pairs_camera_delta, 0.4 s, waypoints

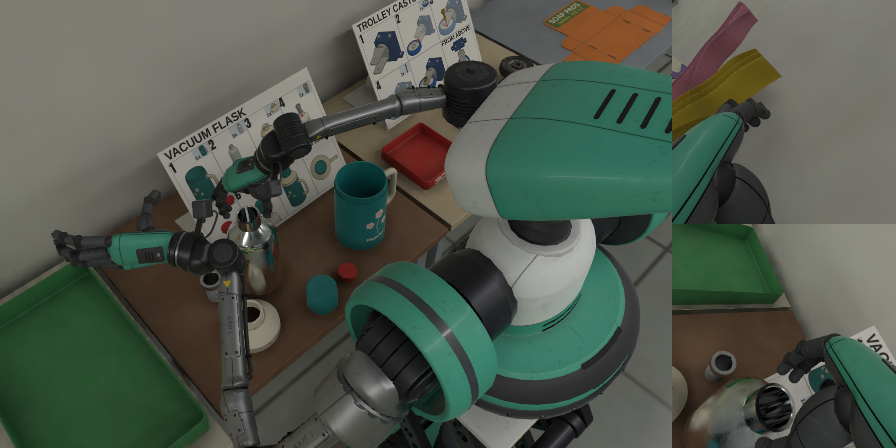R -177 -25 1159, 2 62 78, -99 -7 8, 64, tips 15 7 124, 24 86 125, 6 86 125, -10 40 66, -21 39 60. L -376 -22 955, -66 -57 49, 75 -43 51, 96, tips 15 36 106, 21 -130 107, 4 -130 108, -13 -131 105, -30 -123 86. Base. Camera 1130, -2 -62 -78

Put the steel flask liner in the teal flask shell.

R: position x=+1 y=+12 z=+16 rotation rx=+0.0 ry=+0.3 rz=+0.3 grip=-1 thumb thumb_x=+0 thumb_y=+0 thumb_z=+0 index index_x=+0 index_y=+0 index_z=+0 middle middle_x=+0 middle_y=+0 middle_z=+0 ring ring_x=-1 ring_y=+0 ring_z=+0 little little_x=+0 little_y=+0 little_z=+1 | L: position x=+0 y=+0 z=+1 rotation rx=-0.4 ry=+0.4 rz=+0.3 thumb thumb_x=+0 thumb_y=+0 thumb_z=-1 ring ring_x=+0 ring_y=+1 ring_z=+0 little little_x=-1 little_y=-2 little_z=-3 | base forward=+0 left=+0 turn_left=+0.0
